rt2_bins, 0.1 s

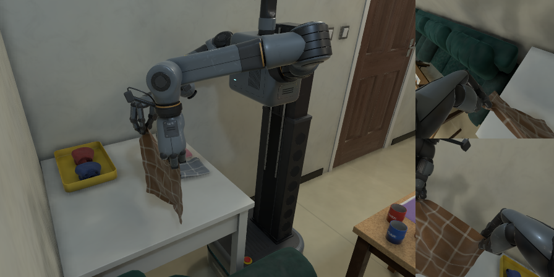R 591 69 1060, 29 26 -92, 94 8 32, 0, tips 16 38 124, 24 51 125, 6 49 125, -13 47 121. L 598 282 1065, -23 -47 -85, -24 -82 52, 0, tips 10 -54 119, 23 -37 119, 6 -60 130, -13 -48 120. Base. Camera 861 925 1477, -46 -76 -46, -86 51 0

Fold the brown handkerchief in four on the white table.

0 125 129 118 127 124 127 255 128 128 128 128 128 128 128 128 128 128 128 128 125 130 118 128 128 128 254 128 128 128 128 128 128 128 128 128 128 128 128 128 128 128
